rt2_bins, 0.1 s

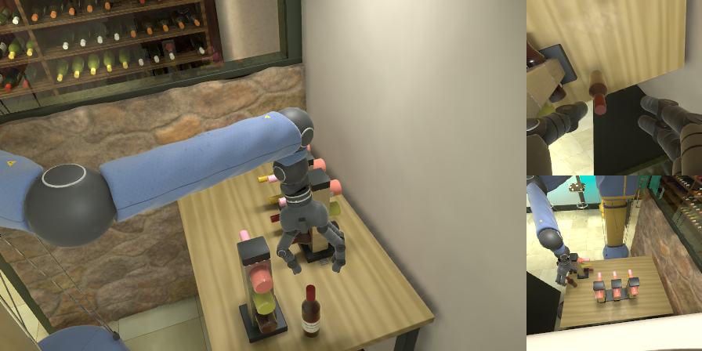R 948 -481 238, 11 -27 -96, 92 -34 20, 73, tips 0 -49 177, 15 47 178, -15 46 178. Base. Camera 692 -1069 1010, 19 77 -61, 95 -30 -8

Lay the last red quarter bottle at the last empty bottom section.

0 124 125 123 131 137 118 133 128 128 128 128 128 128 128 128 128 128 128 128
